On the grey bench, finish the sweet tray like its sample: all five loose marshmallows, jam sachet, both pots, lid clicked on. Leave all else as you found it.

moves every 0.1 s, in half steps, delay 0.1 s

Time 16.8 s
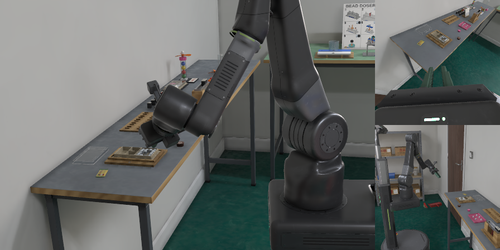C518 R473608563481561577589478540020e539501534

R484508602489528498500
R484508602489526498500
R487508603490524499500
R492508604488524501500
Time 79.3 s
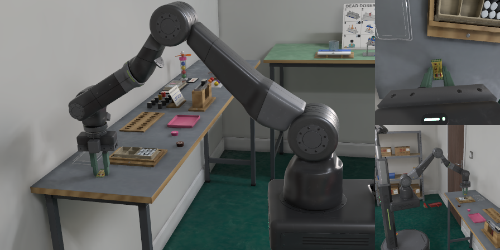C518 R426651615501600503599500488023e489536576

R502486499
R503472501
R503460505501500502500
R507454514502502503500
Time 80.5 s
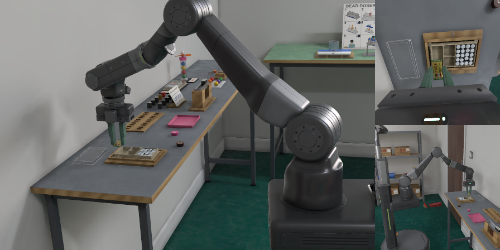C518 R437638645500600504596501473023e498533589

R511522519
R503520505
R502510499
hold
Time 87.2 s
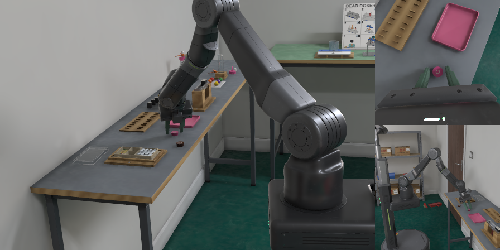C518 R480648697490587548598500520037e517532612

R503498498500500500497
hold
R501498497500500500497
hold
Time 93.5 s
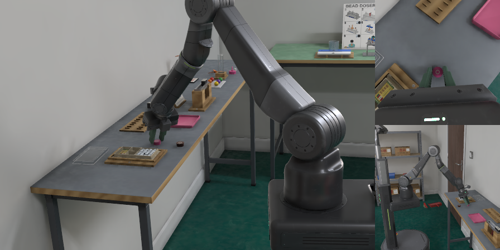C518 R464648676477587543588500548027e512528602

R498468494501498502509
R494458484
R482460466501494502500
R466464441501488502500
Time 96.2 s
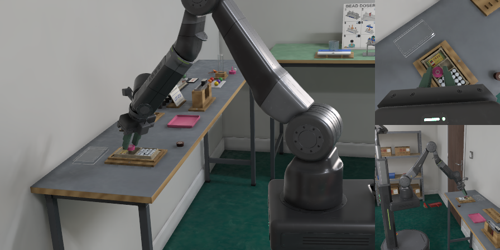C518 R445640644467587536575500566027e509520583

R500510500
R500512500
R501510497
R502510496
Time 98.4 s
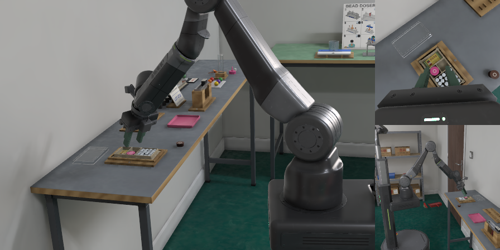C518 R449637645469587538577500564040e511519583

R593482539500526500500
R597486541500528500500
R598490538500530500500
R596494539499530498500
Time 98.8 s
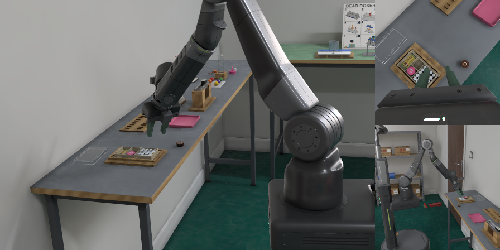C518 R469634654477587543588500547040e521513585

R587502536499528498500
R567512532499524498500
R541518526499516498500
R517522518
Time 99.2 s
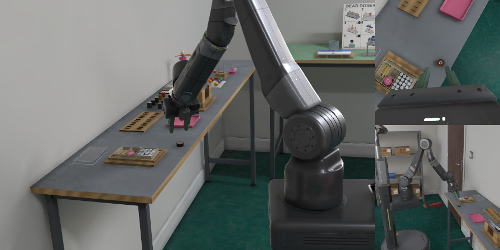C518 R485636662486588545596500529040e527512589

R503516508
hold
R499498498
hold
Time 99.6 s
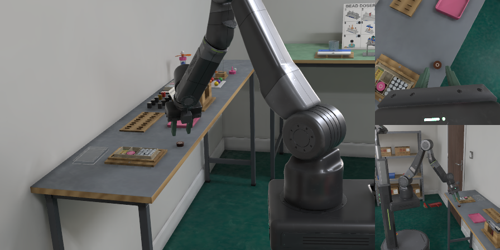C518 R486638664487588546596500528040e526514593

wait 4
R500514507
R498530516
R495536518
R494532516
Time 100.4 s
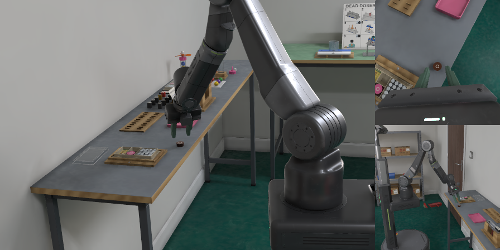C518 R486642666487588546596500528040e524517596

R498526511
R500518507
R499508503
hold
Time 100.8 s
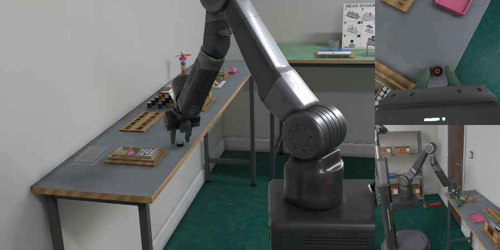C518 R485648669487588546596500528040e522521601

hold
hold
R502498499
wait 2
R502498499501500502497
R501498497501500502496
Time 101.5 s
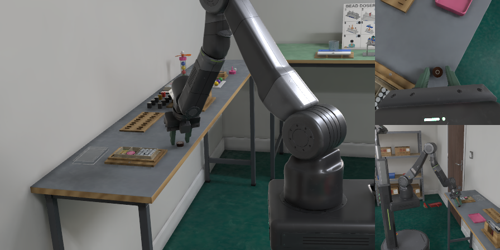C518 R485648669487588546596500528040e521521601

R502498499500500500500
hold
hold
R502498496500500500497
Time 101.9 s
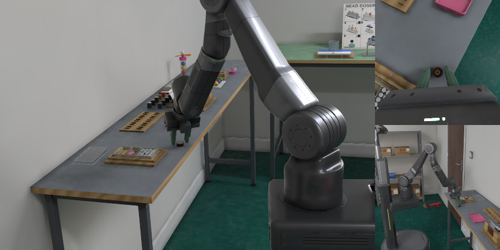C518 R485648669487588546596500528036e522521602

hold
R501498497500500500497
hold
R502498499500500500497
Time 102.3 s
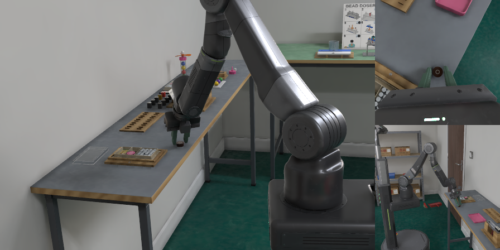C518 R485648669487588545596500528030e522521601

R502498499
R502498499500500500497
R502496499
R501486497
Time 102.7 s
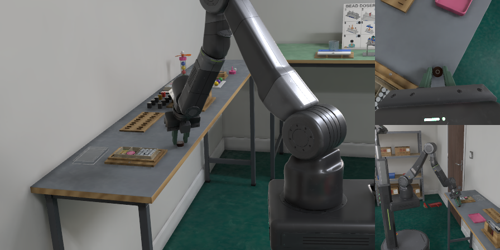C518 R485648669487588545596500528027e522521601

R498474497503500501496
R488462493503498501509
R476456485503494501500
R449460474503488501500
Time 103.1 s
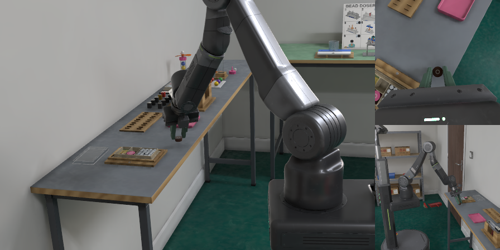C518 R482641668486587546595500530027e523517596

R425468463503484501500
R413478457500482500500
R410482455500482500500
R411486456498482501500
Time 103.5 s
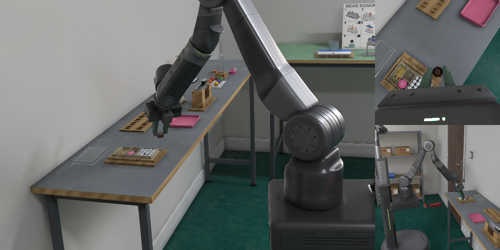C518 R466636660480587545591500540027e519517590

R417492459498484501500
R435504467498488501500
R455514475497492499500
R477520487
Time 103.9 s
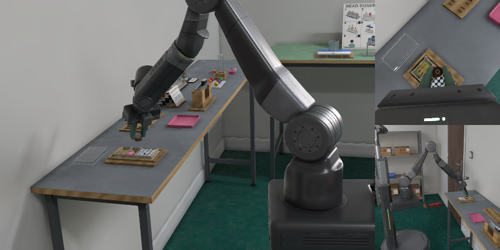C518 R450636653476588542587500550027e512519585

R494520494500498500500
R501512497
hold
hold
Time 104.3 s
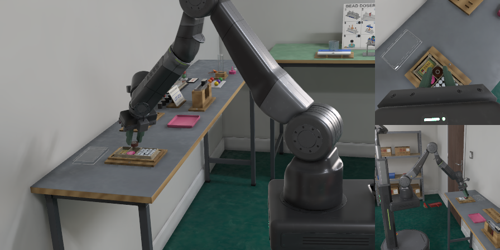C518 R448640652476588541586500551027e509522586

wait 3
R502498499
hold
hold
R502506499
R502512499
R502512499
R503510498
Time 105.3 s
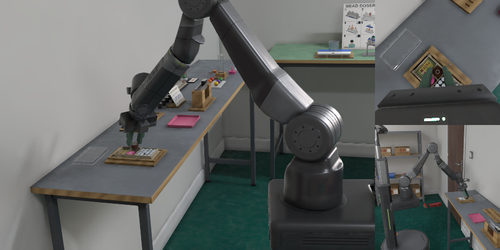C518 R448642652476588541586500551027e508523586

R503510498
R502508499
R502504499
hold
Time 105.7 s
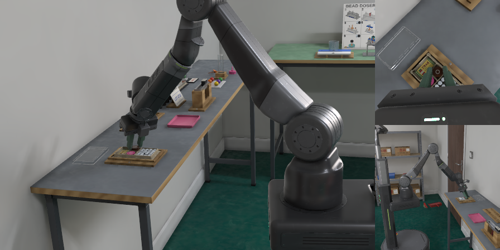C518 R448644652476588541586500551027e507524587

hold
hold
R501498497
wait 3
R502498499500500500540
R502498499500500500540
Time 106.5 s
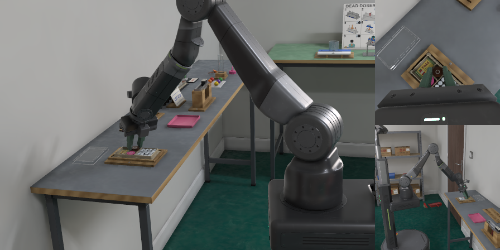C518 R448644652476588541586500551027e507524587

R502498499500500500540
R502498499500500500540
R502498499500500500540
R502498499500500500539
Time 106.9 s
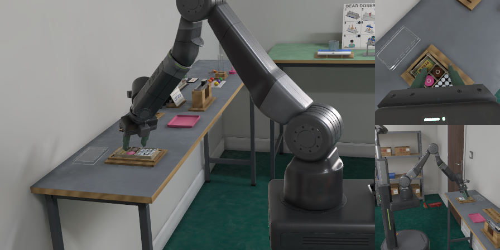C518 R448644652476588541586500551065e507524587

hold
hold
hold
hold
R501492497
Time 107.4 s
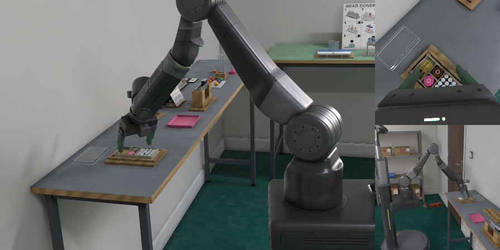C518 R448644652476588541586500551093e507524587

R501480497
R498470497500504500500
R487466494500510500500
R469470494501518497500
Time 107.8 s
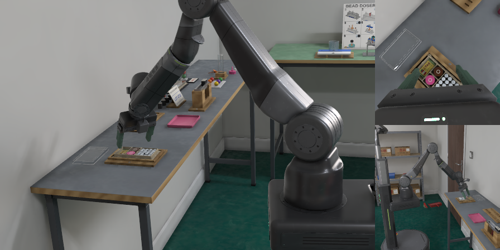C518 R447640652477588541587500549093e508522586

R451478492501526497500
R440486489501532497500
R439488488501534497500
R441490487502534499500
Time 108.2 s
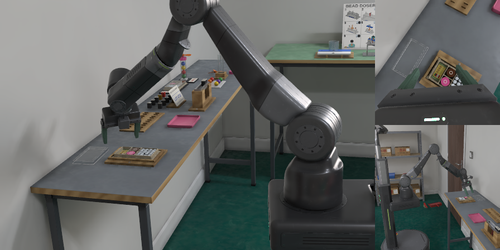C518 R436636650488588545595498530093e502525582

R442492488503534501500
R445496489504534499500
R445498489504534502500
R447500489504532502500
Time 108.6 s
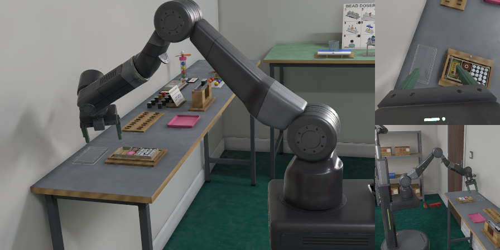C518 R423635647500587548600497504093e492535580

R448500491504532502500
R458506494504530502500
R474512498502524503500
R489516505502516503500
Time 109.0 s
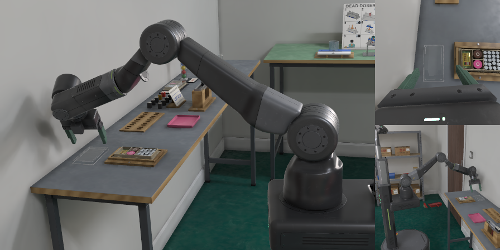C518 R412636646511586549598499481093e482548579

R499518510
R504516509
hold
hold
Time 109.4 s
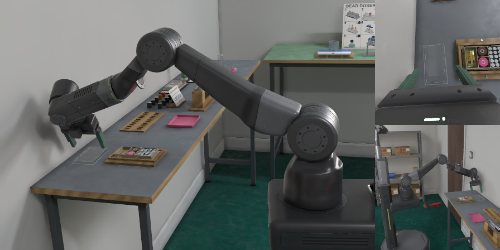C518 R412640648512586549597500476093e480553580

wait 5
R497506507
R494516516
R496526522
R500528522
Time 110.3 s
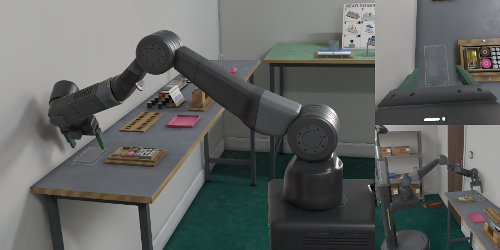C518 R411642650512586549597500476093e479555581

R502526518
R504520514500500500500
R504516509
R504512507
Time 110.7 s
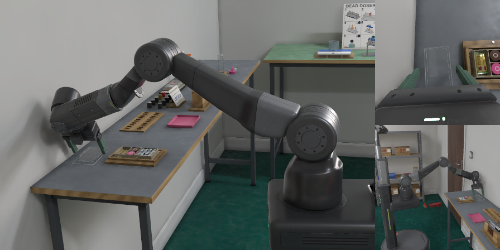C518 R411647654512586549597500476093e477560584

hold
R502500499
hold
hold
hold
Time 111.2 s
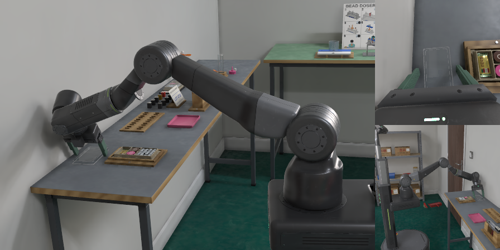C518 R411650655512586549597500476093e477561585

R502496499500500500497
R502496499500500500496
hold
hold
hold
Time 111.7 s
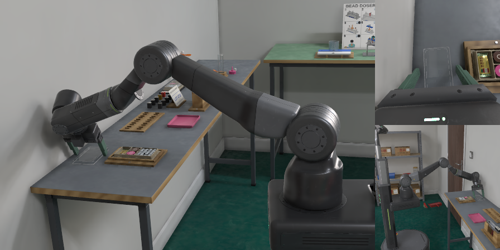C518 R411649655512586549597500476089e477561585

R502498499500500500497
hold
R503498498500500500497
hold
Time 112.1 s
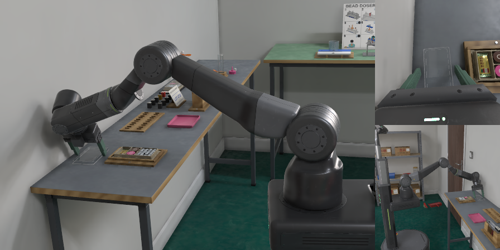C518 R411649655512586549597500476083e477562585

R502498499500500500497
hold
R502498499501500502497
hold
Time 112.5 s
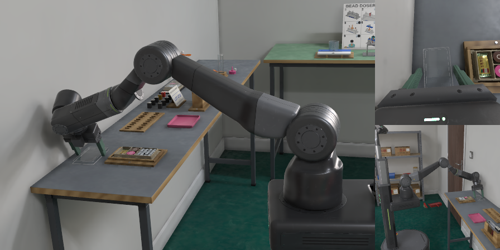C518 R411649655512586549597500476077e477561585

R501498497500500500497
hold
R502498499500500500497
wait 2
R502492499500500500496
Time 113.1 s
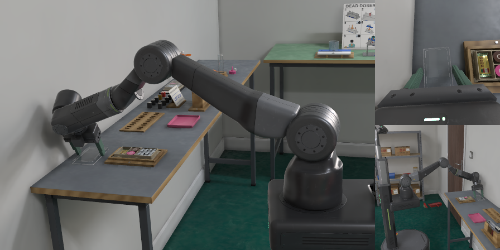C518 R411649655512586549597500476075e477561585

R502480499500500500508
R502470499503498501500
R501466497507494500500
R505468497512486497500
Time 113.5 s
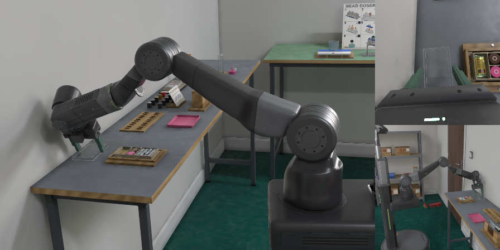C518 R411645655511586550597500477074e478559584

R512472497517478496500
R518476495518472495500
R520478494518470495500
R522480493516470494500
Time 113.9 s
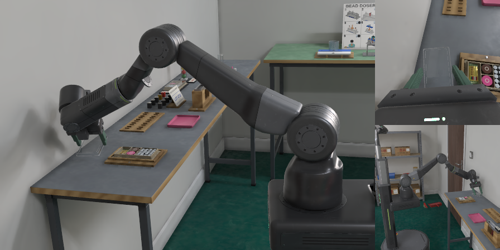C518 R414640654504578562600499495075e481550581

R524482493513468494500
R527482494511468495500
R529484493509468496500
R529488493507466496500
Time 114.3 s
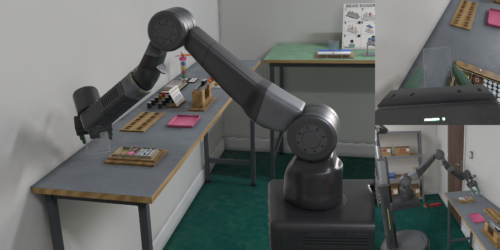C518 R419636653492572569598494518075e488540580

R531492492504464495500
R532492491501466497500
R533492492499466498500
R533494492496466498500
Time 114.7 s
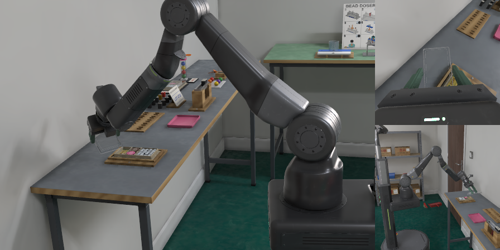C518 R425634651476571566590491543075e496531582

R535498491495466496500
R538498492493466497500
R538500492492466498500
R539500491491466497500
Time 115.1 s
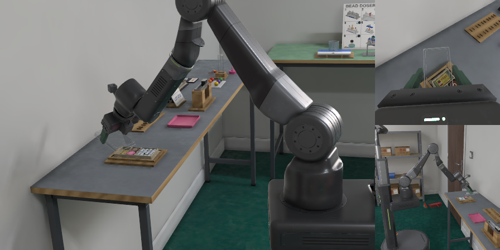C518 R433634650461574555575491565075e506524586

R539504491488466496500
R528500491490470499500
R514496493493480500500e536492529
R519504492495486496500e534494530
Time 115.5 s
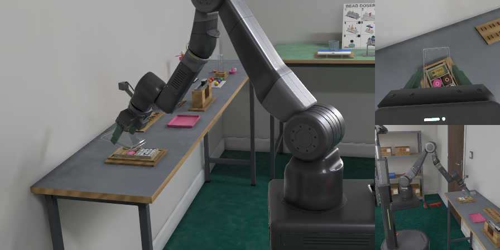C518 R439634648452578539558495581075e516520592

R528508496494488494500
R522504497494488494500
R520504494495484496500
R526506492491478494500
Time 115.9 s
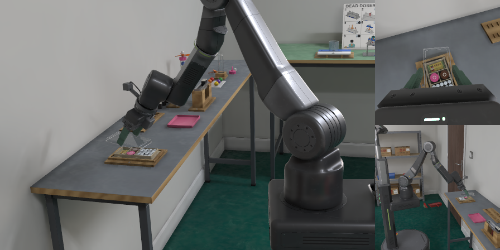C518 R444636647452582531549496587075e521518596

R528508491490476492500
R520512494493478493500
R509516496494484494500
R503520498498492497500
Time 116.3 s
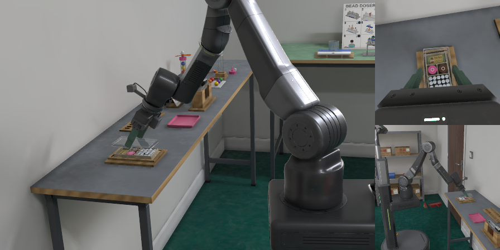C518 R448638646452586518534500594075e524519600

R503518498
R502508496
hold
hold
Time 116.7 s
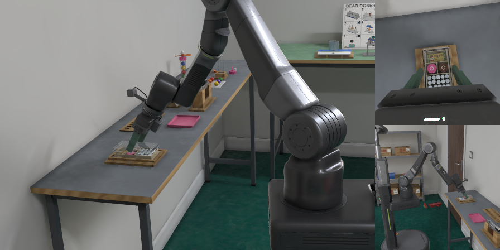C518 R448642646452586516532500595075e523521602

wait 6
R501504497500498500500
R502510496500496500500
R502512496500496500500
R502510496500496500500
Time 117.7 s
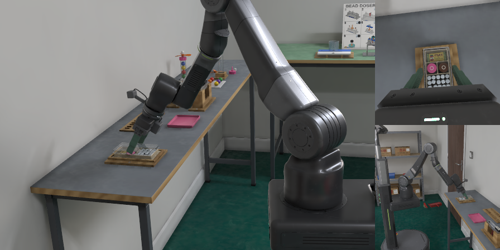C518 R449643646452586515530500595075e522521602

R502508499
R502506499
R502504499
R501500497
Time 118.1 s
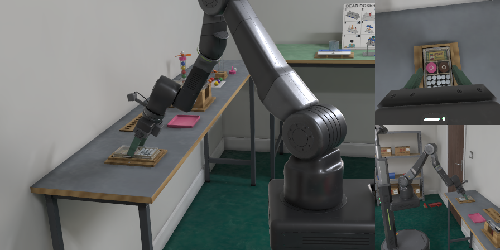C518 R449645646452586515529500596075e521523603

hold
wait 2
R502498499500500500510
R502498499500500500508
hold
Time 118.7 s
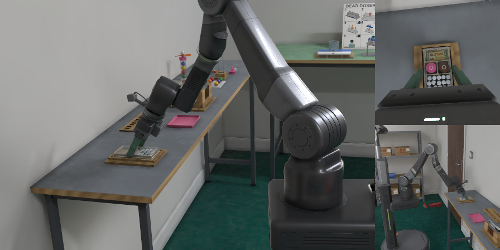C518 R448645646452586515529500596075e521523603

hold
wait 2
R502494496
R502486496
R502482499
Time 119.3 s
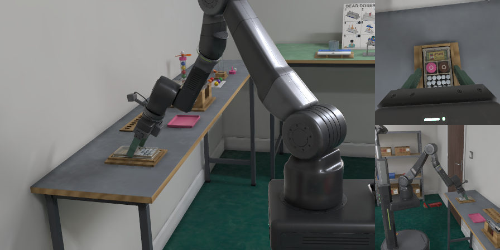C518 R449645646452586515529500596083e521523603

R502482499
R502488499
hold
hold
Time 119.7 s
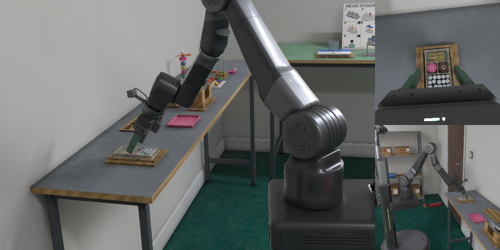C518 R449642646452586515529500596083e523521602

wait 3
R501498497
hold
hold
R502498499501500502463
hold
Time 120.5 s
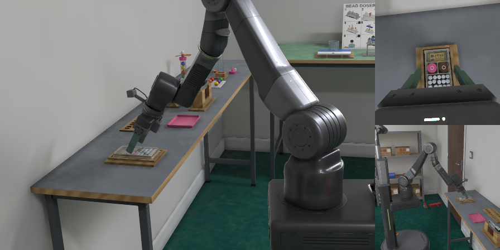C518 R448642646452586515529500596083e523521602

R502498496500500500500
hold
R502498499
hold
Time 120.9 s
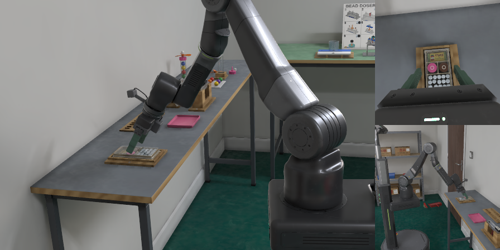C518 R449642646452586515529500596083e523521602

hold
hold
hold
hold
